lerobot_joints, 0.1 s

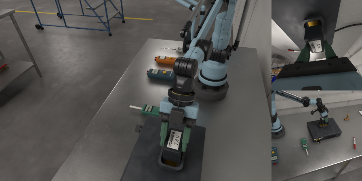R joints -31 11 112 6 66 -15, 387 261 1026, 29 30 -91, -71 71 0, 48. Camera 587 515 1491, -28 -71 -65, -91 42 -7
{"j1.pos": -31.4, "j2.pos": 11.3, "j3.pos": 112.4, "j4.pos": 6.2, "j5.pos": 66.1, "j6.pos": -15.1, "grip.pos": 51}

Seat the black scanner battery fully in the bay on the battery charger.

{"j1.pos": -31.1, "j2.pos": 13.0, "j3.pos": 116.8, "j4.pos": 6.5, "j5.pos": 66.0, "j6.pos": -15.0, "grip.pos": 40}
